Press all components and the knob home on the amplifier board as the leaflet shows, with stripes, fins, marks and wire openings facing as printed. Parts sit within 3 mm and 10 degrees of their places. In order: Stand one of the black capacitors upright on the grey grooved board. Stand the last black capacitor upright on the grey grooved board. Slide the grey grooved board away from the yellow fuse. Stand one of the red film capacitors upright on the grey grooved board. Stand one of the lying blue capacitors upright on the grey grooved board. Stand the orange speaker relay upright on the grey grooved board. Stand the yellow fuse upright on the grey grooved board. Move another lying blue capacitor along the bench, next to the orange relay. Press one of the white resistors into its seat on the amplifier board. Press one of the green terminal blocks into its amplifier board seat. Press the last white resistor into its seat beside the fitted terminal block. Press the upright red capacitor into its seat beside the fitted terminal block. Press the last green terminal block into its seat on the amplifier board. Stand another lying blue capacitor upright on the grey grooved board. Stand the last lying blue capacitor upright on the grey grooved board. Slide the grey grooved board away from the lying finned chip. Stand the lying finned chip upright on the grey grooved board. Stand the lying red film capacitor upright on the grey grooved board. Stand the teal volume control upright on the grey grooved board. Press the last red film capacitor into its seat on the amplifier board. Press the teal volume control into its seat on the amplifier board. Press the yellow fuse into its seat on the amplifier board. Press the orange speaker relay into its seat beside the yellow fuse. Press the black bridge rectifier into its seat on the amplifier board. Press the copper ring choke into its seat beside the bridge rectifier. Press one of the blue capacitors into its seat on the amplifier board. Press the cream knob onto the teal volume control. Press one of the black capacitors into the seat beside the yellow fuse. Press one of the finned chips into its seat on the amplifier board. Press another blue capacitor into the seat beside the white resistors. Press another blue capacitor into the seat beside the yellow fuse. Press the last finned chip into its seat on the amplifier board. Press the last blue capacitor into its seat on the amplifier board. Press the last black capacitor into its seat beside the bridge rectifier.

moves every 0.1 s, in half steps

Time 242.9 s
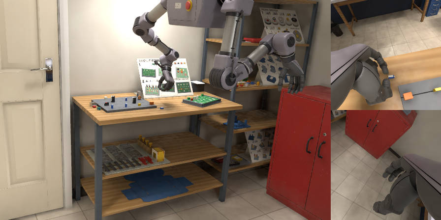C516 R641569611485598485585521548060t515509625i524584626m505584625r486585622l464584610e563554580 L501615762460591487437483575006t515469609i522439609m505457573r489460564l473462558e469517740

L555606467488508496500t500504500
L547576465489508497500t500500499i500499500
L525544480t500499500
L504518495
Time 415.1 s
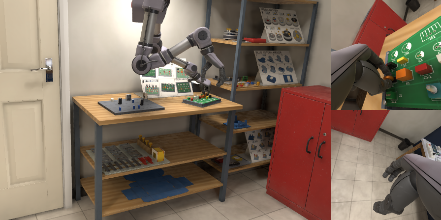C516 R558569632479598495598521500060t515509625i524584626m505584625r486585622l464584610e475554644 L583629830522595524406514530000t513463624i521446626m505455563r488457556l472460551e486545802

Lt500500499
Lt501501500i500500499
Lt500503500i500498499
Lt501504500i501497499
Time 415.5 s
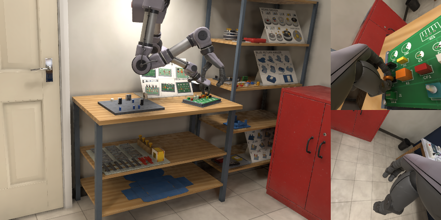C516 R558569632479598495598521500060t515509625i524584626m505584625r486585622l464584610e475554644 L583629830522595524406514530000t513464623i521444625m505455563r488457556l472460551e486545802

Lt500502500i500497500
Li500497501m500501503r500501503l500501502
Lt501500501m500501507r500502506l500501504
Lt501501501i500498501m500502507r500503507l500501504
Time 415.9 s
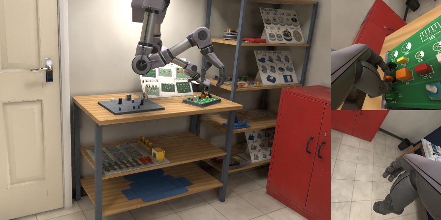C516 R558569632479598495598521500060t515509625i524584626m505584625r486585622l464584610e475554644 L583629830522595524406514530004t514467623i522440625m505456566r488458559l472461553e486545802

Li500499500m500500506r500502506l500501505
Lm500500505r500501504l500501504
Ll500501504
Ll500501502
